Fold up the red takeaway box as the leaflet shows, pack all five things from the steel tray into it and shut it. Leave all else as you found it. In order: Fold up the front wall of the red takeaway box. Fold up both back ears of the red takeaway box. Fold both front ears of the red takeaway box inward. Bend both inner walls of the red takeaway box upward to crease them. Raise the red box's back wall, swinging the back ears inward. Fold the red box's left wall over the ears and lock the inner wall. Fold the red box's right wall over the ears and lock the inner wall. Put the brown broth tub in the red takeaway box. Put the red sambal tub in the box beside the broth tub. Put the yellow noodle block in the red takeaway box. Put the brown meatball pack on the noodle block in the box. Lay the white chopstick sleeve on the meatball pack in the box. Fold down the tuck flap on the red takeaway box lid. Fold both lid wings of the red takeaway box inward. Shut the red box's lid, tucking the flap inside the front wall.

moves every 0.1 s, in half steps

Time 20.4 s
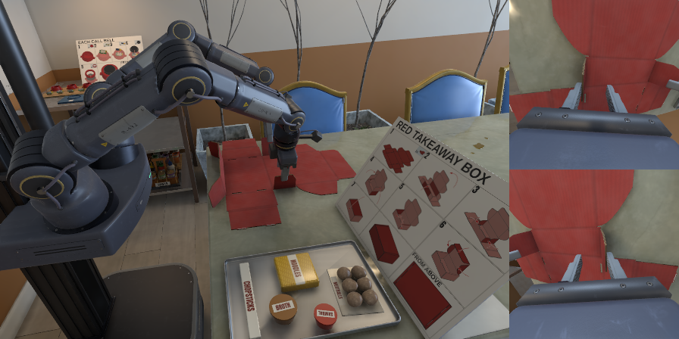C532 R516626449495594533513534407046e466532386 L508626504505594466513466407046e435535527

R491492550514500503500 L504492446486500497500
R491504550514500503500 L506502445486500497500
R491516547516500501500 L507514449486500497500
R492524542514500500500 L506522455486500497500
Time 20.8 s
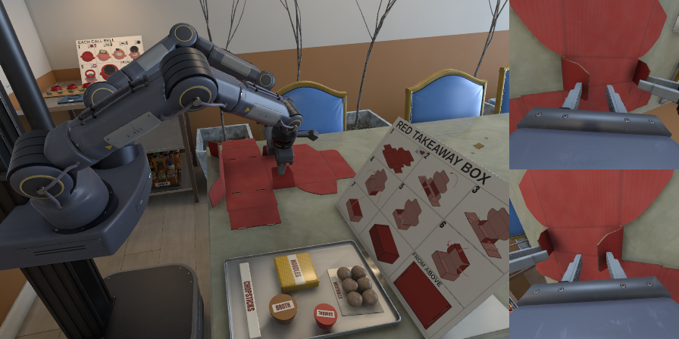C532 R514628460494590543513543411045e467535388 L509628493506590457513456411045e436537526

R494528533510500500500 L502530464490500500500
R495530525506500501500 L501532473494500499500
R497528517 L501528480
R497522509 L499520488
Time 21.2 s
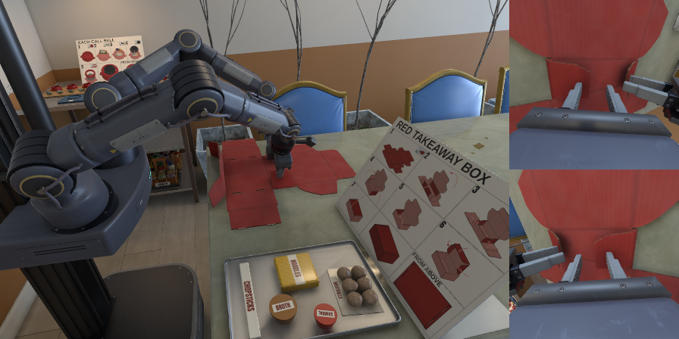C532 R513634466493588546512547412045e469541391 L510634487506588453512453413045e439542526

R496512505 L498510494
R497500499 L498500497
R499480491494500499500 L499480506507500500500
R501464480486500497500 L496464515516500501500e495470486
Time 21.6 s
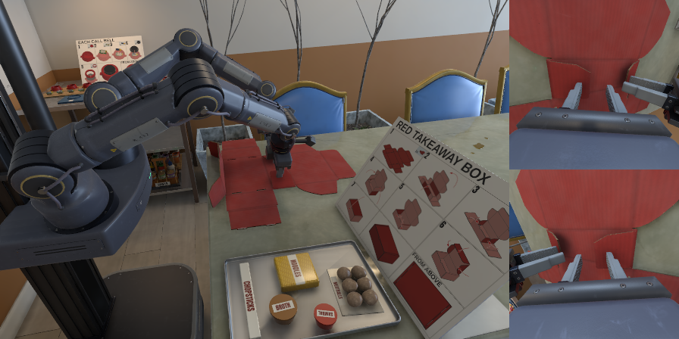C532 R514633465494590543513544411045e469541392 L510632488506590457512456411045e439541526

R503456469475500495500 L493456529527500504500e496458476
R503452459466500497500 L491452540533498506500
R496442455463510496500 L484440540536490507500
R484432455464524498500 L473434535534478508500
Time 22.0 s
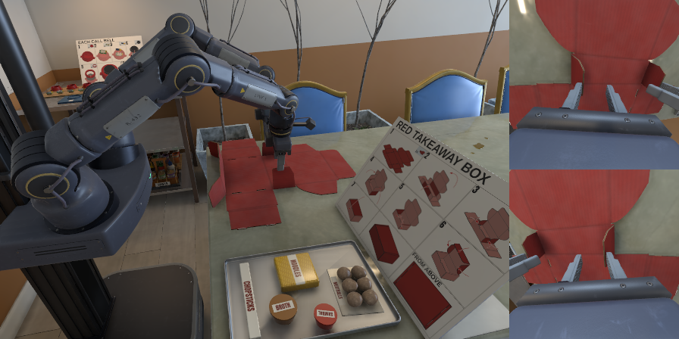C532 R513621456498598520509520402045e462530398 L507621496504598480519480404045e437529519

R464450462478544500500 L455452523522456507500
R449480467491560501500e459442497 L442480515508438504500
R443494469497568502500 L436494512501432502500
R441496470499570503500 L435494511501432502500
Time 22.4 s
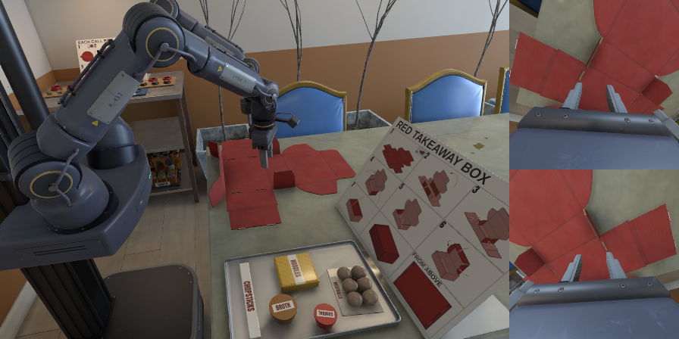C532 R503617449504599513464513408045e452517399 L495617500507599489560487421045e428515515

R441496470499570503500 L434494509501430502500
R441494470498570501500 L435496508499430503500
R440496469497572502500 L435496511499430503500
R440498469498570504500 L435498511501430504500
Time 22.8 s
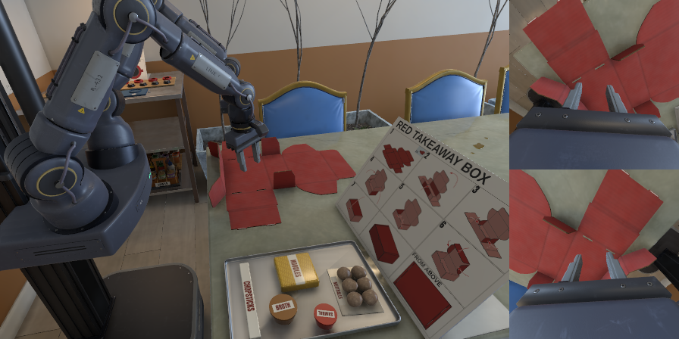C532 R490616443508599508422511438045e441507401 L481616503510599494592488462045e418506511

R440500469499570503500 L434500509501430504500
R440500469498570501500 L434500509501430502500
R438502470498570501500 L432502510501430502500
R437504468498572501500 L432502510502430503500
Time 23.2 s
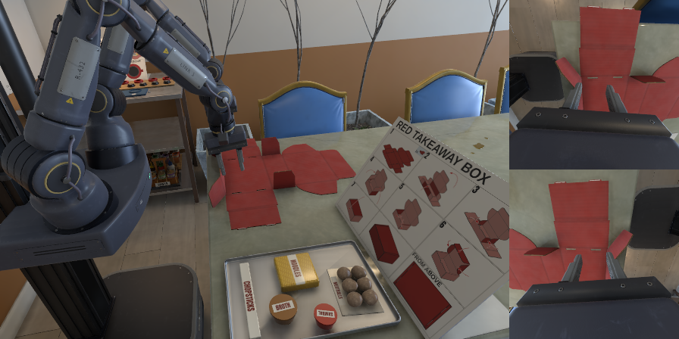C532 R477617436510599503401510486045e428501406 L467617505510599500598490514045e410499506

R439504467499570503500 L435502511502430503500e473482485
R440504469499570503500 L435504511501430502500
R439504471497570502500 L432504510501430502500
R442504472497566502500 L435502508499434503500
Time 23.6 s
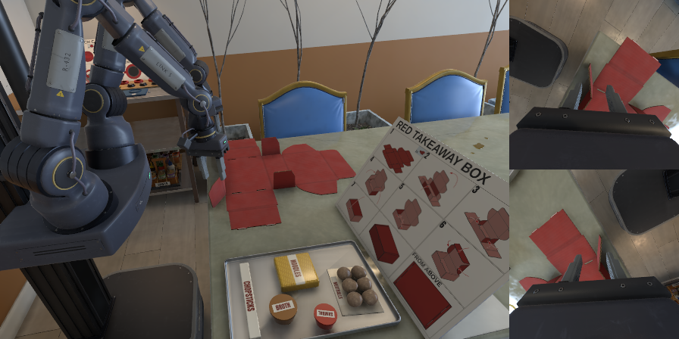C532 R464618430508600497408509538045e417498411 L452618508507600505578491562045e404495502

R463502482498540501500 L460500505499460503500
R487500492500512500500 L488500501501486502500
L499500498
hold
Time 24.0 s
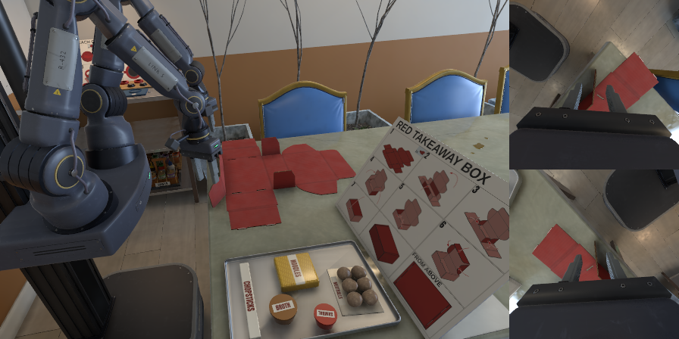C532 R461618428508600496413509549045e413497412 L449618508506600506570492571045e402494501

hold
L499498498
R500502500500500500481 L499502498500502500481
R501524504500498500500 L501526502
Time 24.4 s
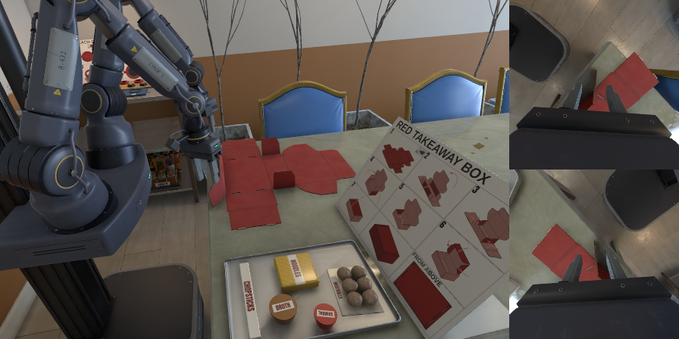C532 R461619429508600496413509548045e413497413 L449619508506600506571492570045e403494501

R502548506500496500500 L503548505501504497500
R505554504499496498500 L506554505
R503546501 L506546501
R500526500 L502526499
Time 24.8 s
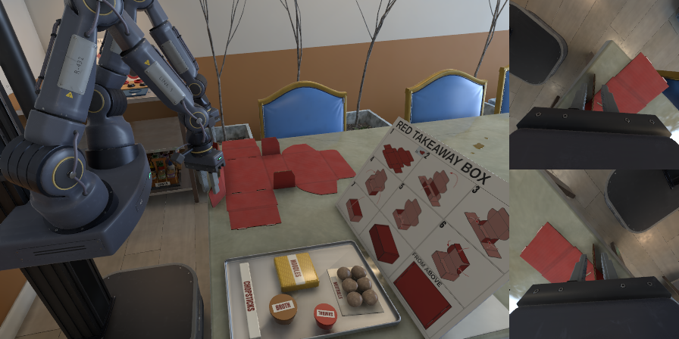C532 R462630430508600495412510546026e419503419 L451630509507600506572491569026e414499501

hold
R499498498
R499498498502500499474 L498498497500500500474
hold
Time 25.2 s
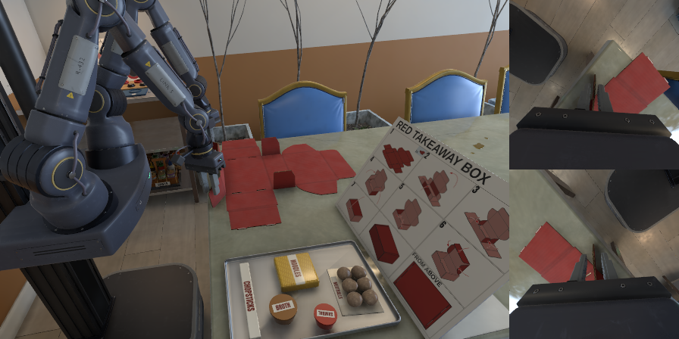C532 R462630430509600496412510546026e420504419 L450630509507600506572491569006e415500501

hold
hold
hold
hold
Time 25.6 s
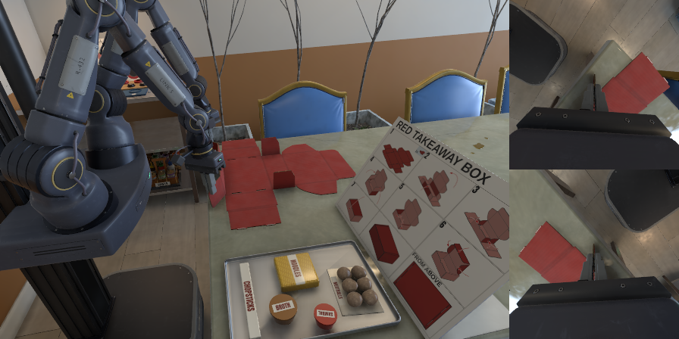C532 R462630430509600496412510546002e420504419 L450630509507600506572491569002e415500501

hold
L499498498
hold
hold
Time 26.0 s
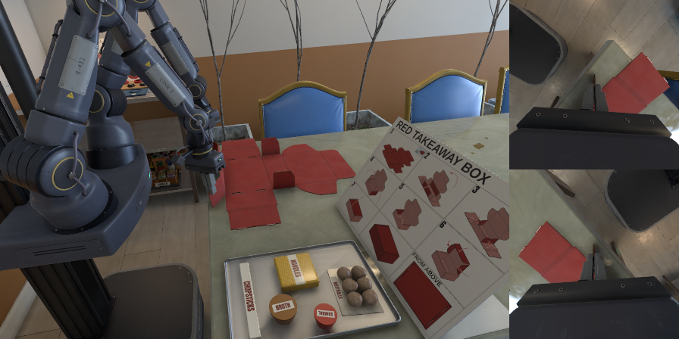C532 R462630430508600496412510546002e420504419 L450630509507600506572491569002e415500501

R513498494497470499500 L512496507503530501500
R527496489493440500500e531498474 L523496516506560501500
R533496492492428498500 L529496514508570502500
R534496496493430497500 L531494510507570500500
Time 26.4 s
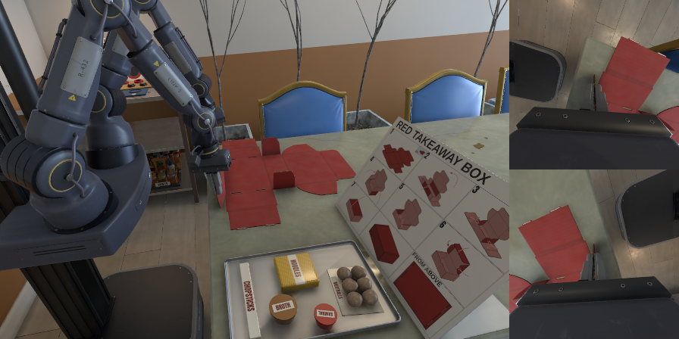C532 R468629428511599495401511506002e425503415 L456629512509599508593489534002e415501504

R532496500493430497500 L531496506507570500500
R533494506492428498500 L533494502507572500500
R531496510493432500500 L531494496507570500500
R529496514493432497500 L532496490507570500500
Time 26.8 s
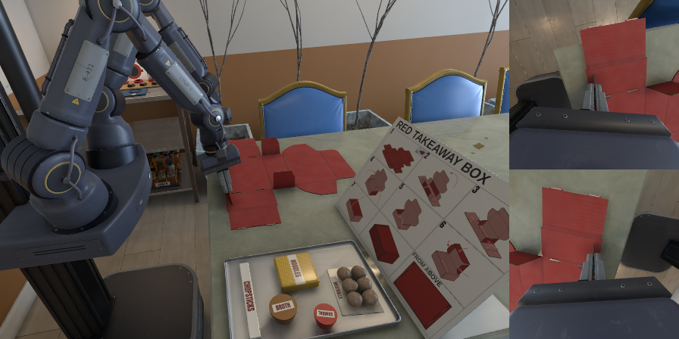C532 R475628430514599495412510454002e431504411 L463628513513599508597489480002e415503508

R527496518493428497500 L531496486507570500500e503514525
R525496522493430497500 L529496482507570500500
R522496526493430497500 L529496478507570500500
R518496529493432497500 L526496475507568500500
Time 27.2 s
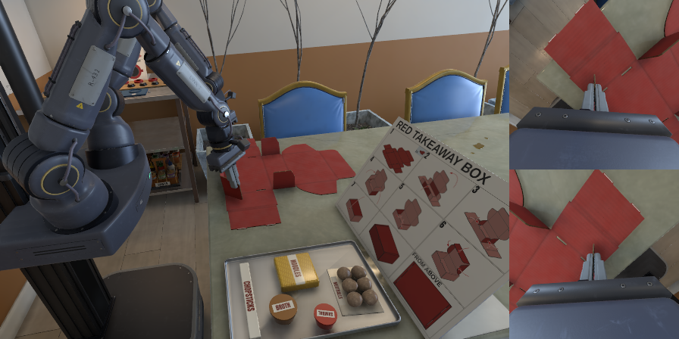C532 R481628435517598498448507415002e436505407 L470628510516598506573492432002e416505513

R514496531493430497500 L523496470507570500500
R510498532494430499500 L519496468507570500500
R504498534493430500500 L513498467507570500500
R499498534493432500500 L510498464507570500500
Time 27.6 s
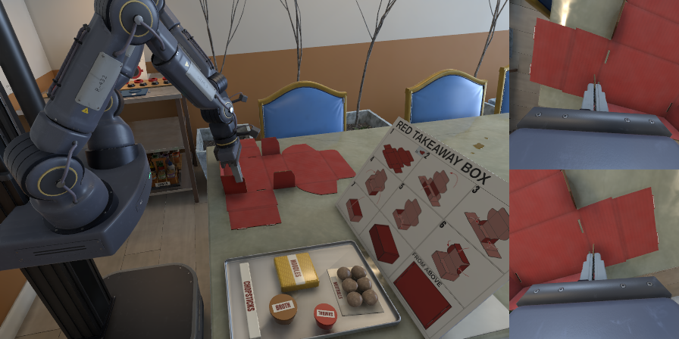C532 R483627442518598501500501400002e440508404 L474627503518598503528498404002e417507515

R495498535494430499500e526514485 L504498463507568500500
R491500533494432499500e525514483 L501498463507568500500
R485500532494432499500e521514488 L496500462507570500500
R480500531493432500500e520514491 L491500462507570500500
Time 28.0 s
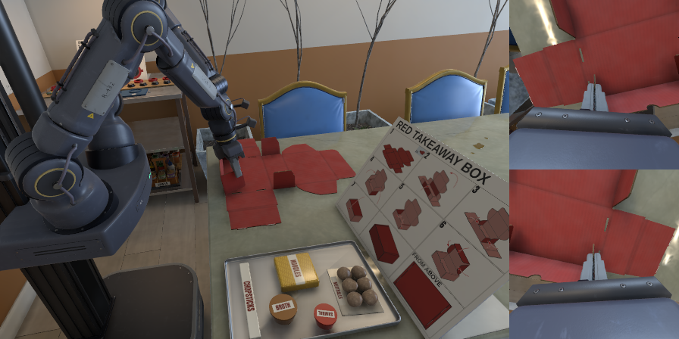C532 R481627449518598505551495414002e445510402 L474627495518598499475504403002e418509517

R477500530492430498500 L488500465507570500500
R475502524493432500500 L485500467507568500500
R471502522493432500500 L479502469507568500500
R468502517493430500500 L475502471507568500500e497512517
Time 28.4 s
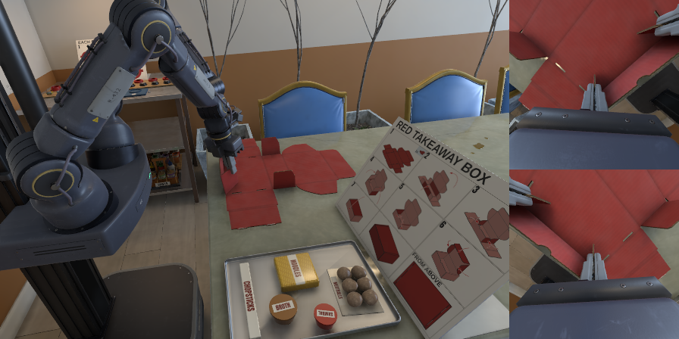C532 R476628455515599508587490452002e448513400 L470628489516599496430509429002e418511519

R466502514493430500500 L471502476507568500500
R466504511493436500500 L471502479507566500500
R476502504497460499500 L481502486504542499500
R490500500500492500500 L495500493500508500500
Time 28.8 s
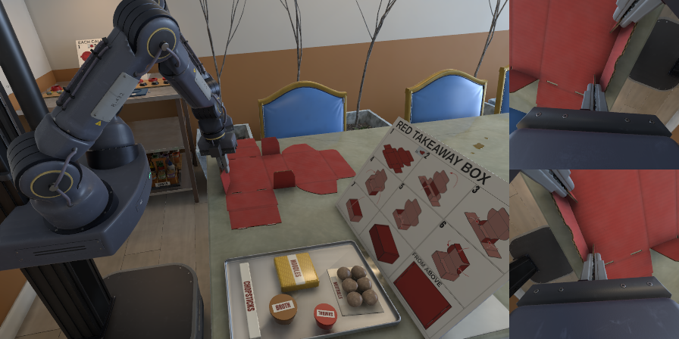C532 R470629456513599509598488487002e450514398 L466628486515599495409511461002e417512522

R511498498504528502500 L511498502496470501500
R526496492507558503540 L522496511493442500540
R531496486508574502540 L527496518492428498540
R529496482508576502540 L525496522492424498540
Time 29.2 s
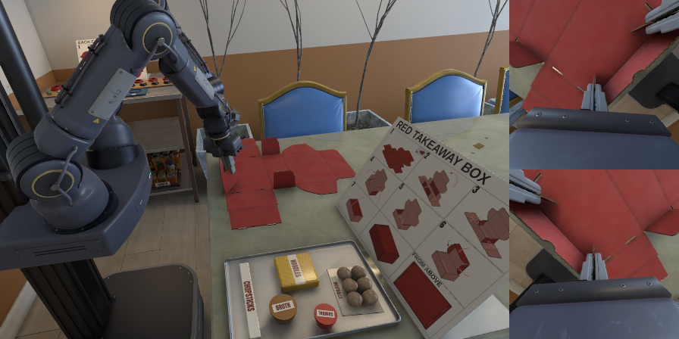C532 R476628454515599508585491447011e449513400 L471628489516599497433508427004e418511520

R527496476508576502540 L521496527492422498540
R522496473508572502526 L516494530492428498534
R515490475507560500500 L509490528493440497500
R510486479506546501500 L505486521494454499500
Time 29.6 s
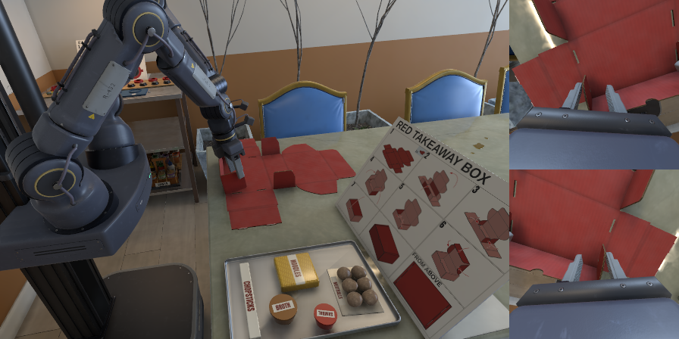C532 R480627450517598505550496414045e445511401 L474627495518598499475504403045e418509518

R506484481504540499500 L502484518494460499500e489494502
R506482477504538499525 L500480522496460501525e485492503
R508462463505540507500 L499462537495458503500e471486508
R518446444505540511500 L500446553494460509500
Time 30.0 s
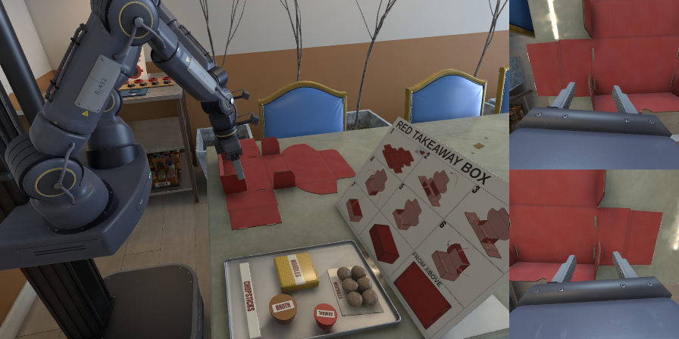C532 R482622445517599504526499403070e442507398 L474622501517599501502500400070e413507518

R532464427505526518500 L510464575491474516500
R542500413504508524500 L519500591490492521500
R543530410502500521500e550536427 L515530596492500520500
R532546408502500513500e545536438 L505546596493502515500
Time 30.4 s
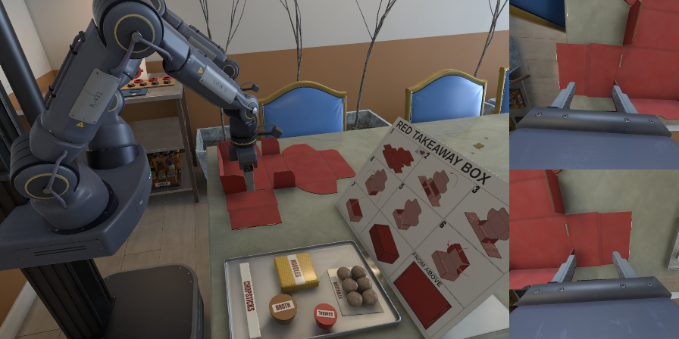C532 R491622425501600505514505401070e449509382 L477622522502600495514495401070e413513526

R519558412503500508500e535532452 L495558588
R512562419e528530464 L488562578498500501500
R505540451e518520480 L490540546
Re507508493 L496512515
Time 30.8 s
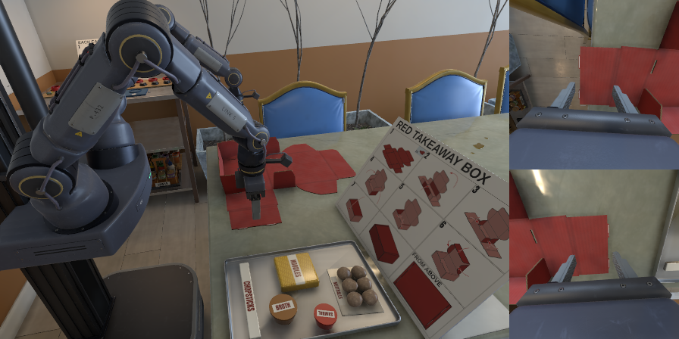C532 R494632412499600507514507401070e454515374 L476632535500600493514493401070e416523534

L500498500
R497500499 L499498498
hold
hold
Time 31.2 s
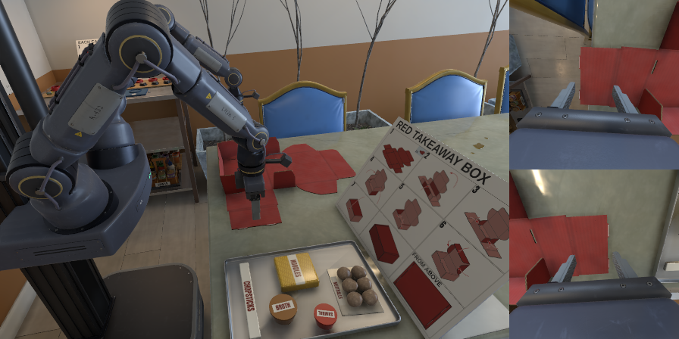C532 R494632412499600506514506401070e454515374 L476632536501600493514493401070e416523534

hold
hold
R499528498 L498528497
R499554498500498500500 L495554496
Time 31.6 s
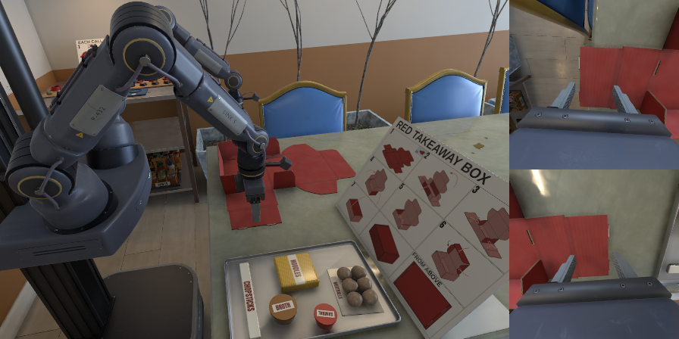C532 R494636412499600506514506401070e456516374 L476636535501600493514493401070e417524534

R500550500 L497550495
R499526503 L498526497
R497510507 L499510488
R496502512 L500502483
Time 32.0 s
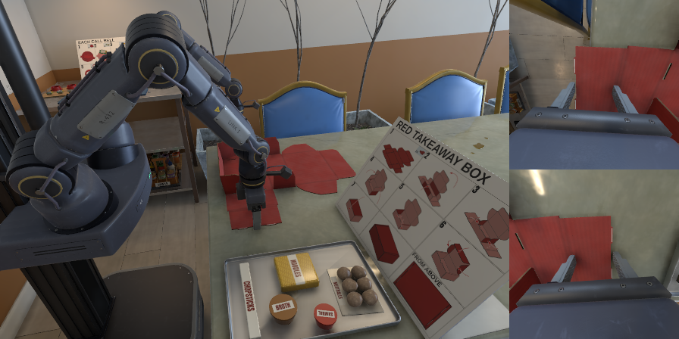C532 R494642412499600506515506401070e459521377 L476642534501600493514493401070e420528535

R496502512 L501498487
R497500509 L500496493
R497492509 L500488493
R497484507 L500480493
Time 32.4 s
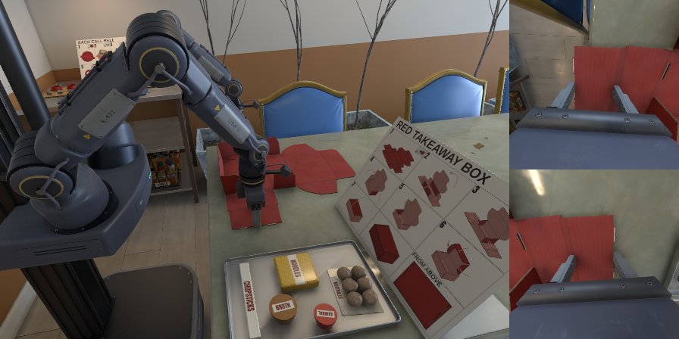C532 R494641413499600505515505401071e459520378 L476641534500600494514494401072e420527534

R497476507 L500474490
R497472509 L501472487
R497466514 L503468483
R497464517 L502464482
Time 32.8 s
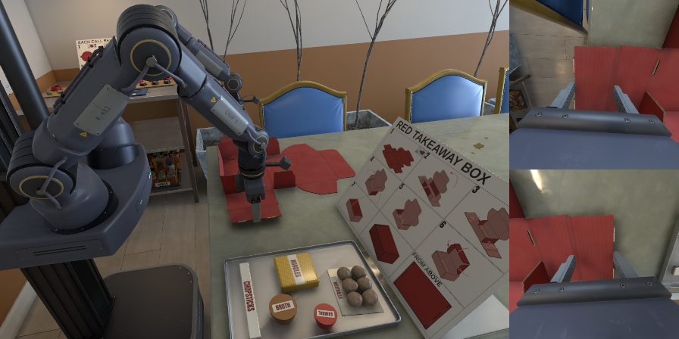C532 R494635414499600505515505401071e457517377 L476635533500600494514494401072e418523533

R495468518 L503468479
R496478515 L502480482
R498506501 L499506496
R499532488 L497534509497500499500
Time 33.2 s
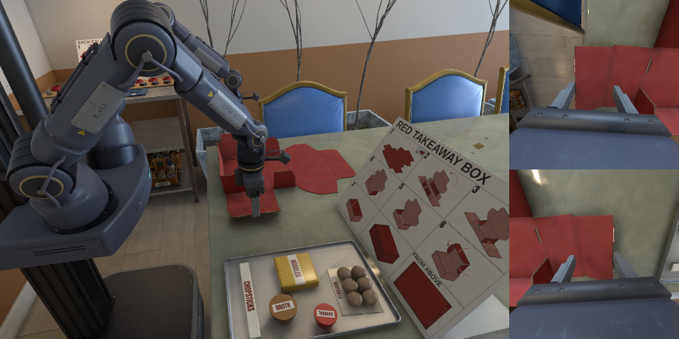C532 R493634415499600505515505401071e455515377 L476633532501600494514494401071e417521532

R500548483 L496550515
R500548486 L498546511
R499528498 L500526500
R497506507 L499506491
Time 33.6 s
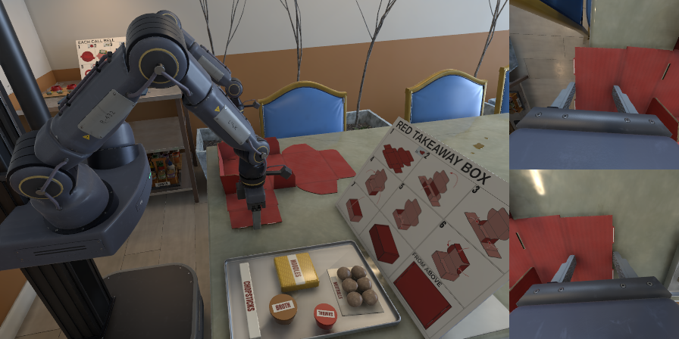C532 R494642413499600506515506401070e459520377 L476642534501600493514493401070e420527535

R497486509506500501500 L499486488496500498500e490500507
R498472508511500502500 L499472488489500498500
R496456512516500501500 L501456484484500499500
R495444518520500501500 L504444481482500498500
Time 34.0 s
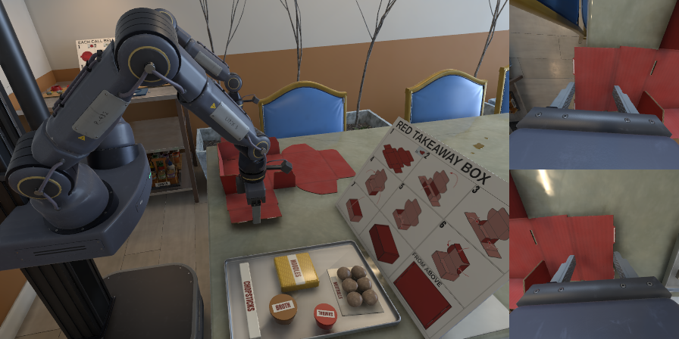C532 R494635414498599513514513402071e457518373 L476635533502599487515486402072e416526536

R495432525521500503500 L502432472481500496500
R494424531519500504500 L503426466481502496500
R493428536513500501500 L503428462486502497500
R493438539507500500500 L505436458
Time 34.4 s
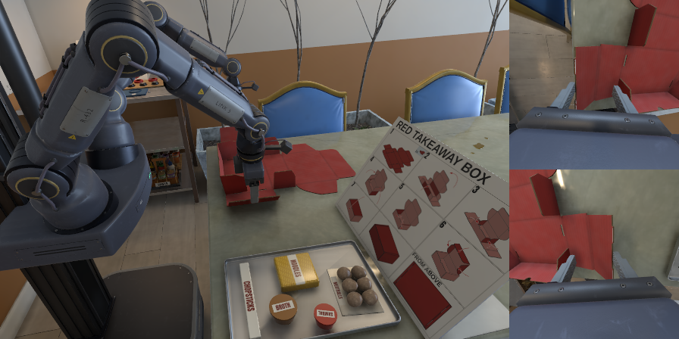C532 R493622419497597523514523404070e451513366 L477622528503597477514477404071e410520535

R491444543 L504444453
R492448544 L506448452
R491452550 L507452449
R492462542 L506462455
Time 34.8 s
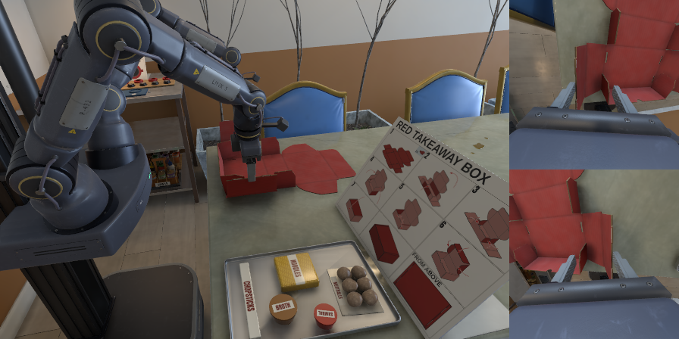C532 R491610430496597524514524404070e448509370 L478610517503597476514476404071e408514530

R498496504 L499496491
R503532466 L493532532
R505556448 L490556553
R506564445 L490564553e510544536
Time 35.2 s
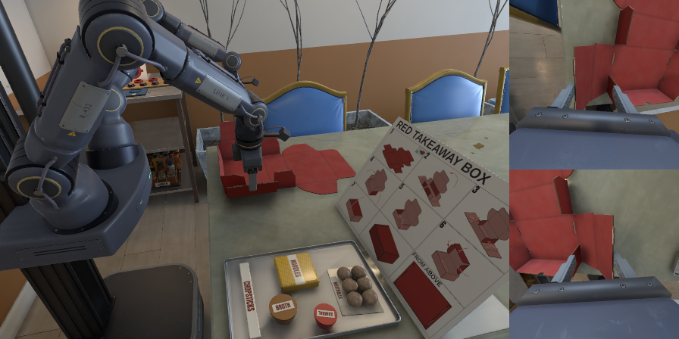C532 R492617423496597524514524404070e449510368 L477617524503597476514476404070e409516532

R505570448 L491570547
R504572453 L493572543
R503556459497500499500 L493556539503500501500
R503526466492500498500 L493526532508500502500
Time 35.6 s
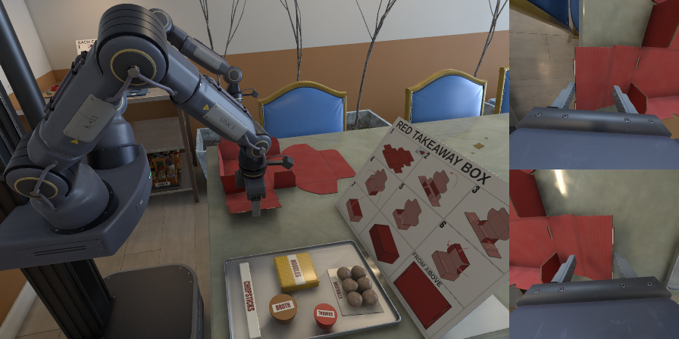C532 R494630415496597523514524404070e455517365 L476630532503597476514476404070e412526539

R501476480491500497500e488486501 L495472518510500500500
R499434496492500498475 L501426502510500500475
R505416507491498501500 L510410486509500503500
R511424519491496504500 L524422474506500505500
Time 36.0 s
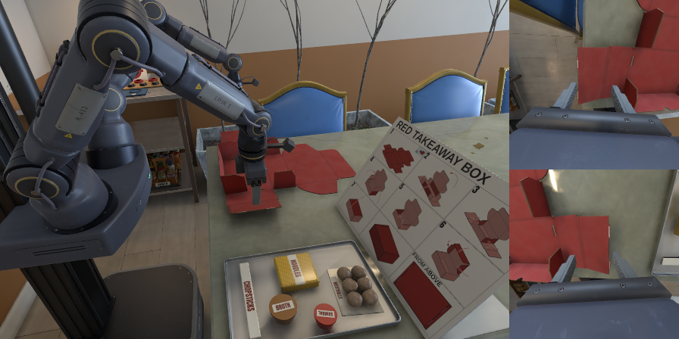C532 R495618414496599516515516402070e450511365 L477617532501599484514484402058e410519534

R524446539491496508500 L546448461501500509500
R537470557493494512500 L562476448499502513500
R542490568496490515500 L570496443499502513500
R539498568496490515500 L572504446498502511500
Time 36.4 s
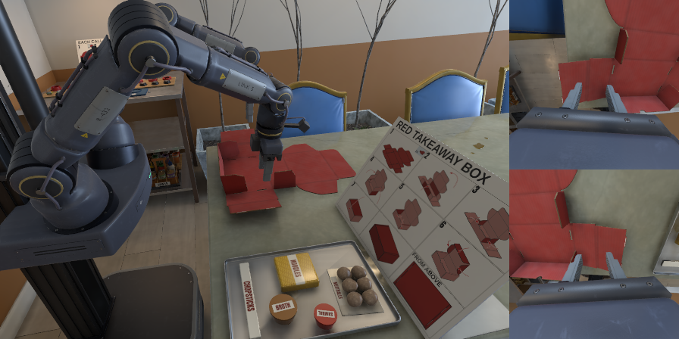C532 R502612425488599511519513403045e455516375 L489612523493598484514485402045e422522529

R533504570495492513500 L572510449500502510500
R530512572493492512500 L571518451503502508500
R526518574492492510500 L573522450502500506500
R521522570492494510500 L568522454502500506500
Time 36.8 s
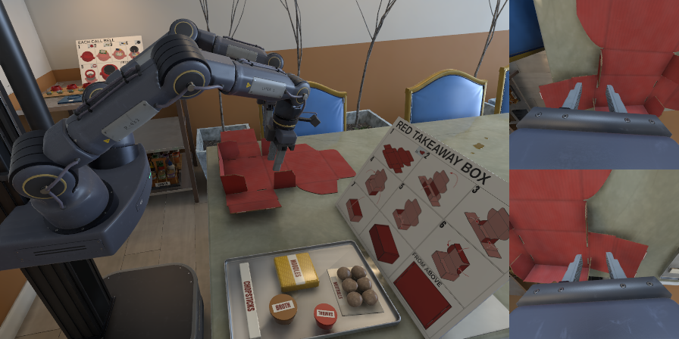C532 R509615443476597504524510403045e464530392 L508616511486598484514486402045e439533520

R512514543 L541514472
R502504513498500501500 L514504488
hold
L496496498500500500500
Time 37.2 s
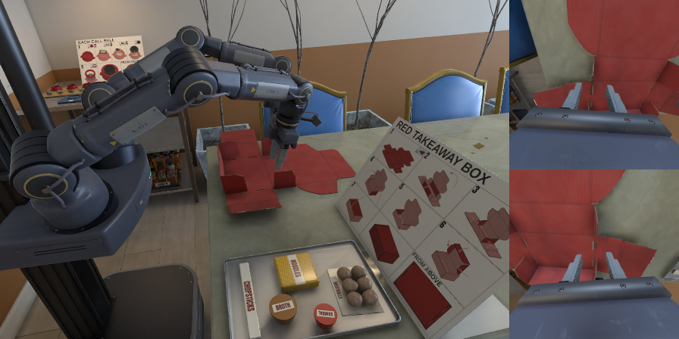C532 R510616446474597502524508403045e466537399 L511618509485598485514487402045e444539516

hold
hold
R496524498502498499500 L495534496497500499481
R489550498502496499500 L490568492496500498500e507536517
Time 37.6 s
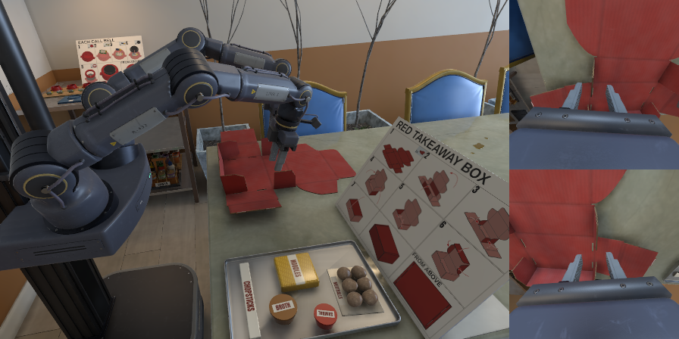C532 R510620446475597502525509404045e466537399 L511623509484597483514486402045e445540516

R487560499 L486580490497500499500
R487548499 L488564489
R491528497 L492538491
L495512496
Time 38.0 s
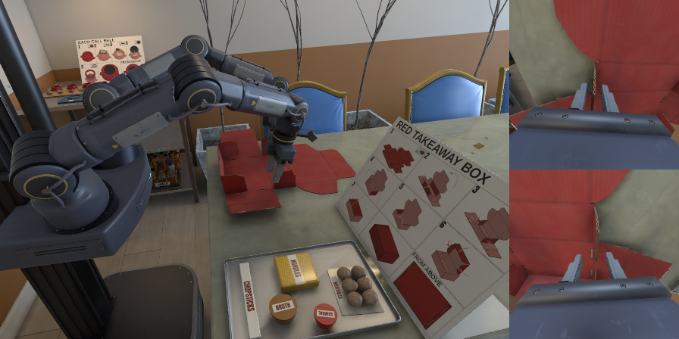C532 R508629446475597502526509404045e467541399 L509635507485597483514485402026e446546519

hold
R497498499 L497498499500500500474
hold
L499498498
